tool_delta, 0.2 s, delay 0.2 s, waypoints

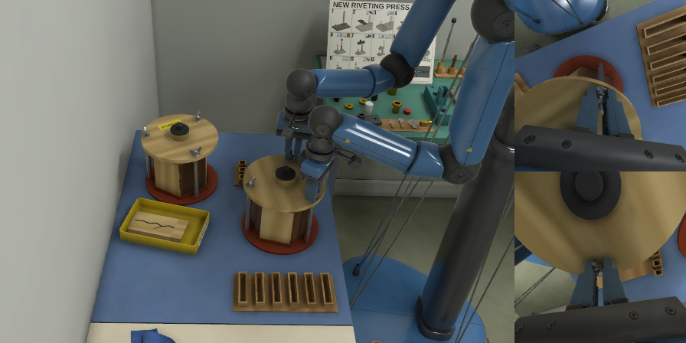R 145 962 1218, -1 100 0, -99 -1 15, 13. L 190 964 1065, -1 100 0, -49 0 -87, 13. Base. Camera 1149, 3 64 76, 100 -5 0

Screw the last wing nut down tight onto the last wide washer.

R501499499500500500533 L502500500500501502533 B499500500
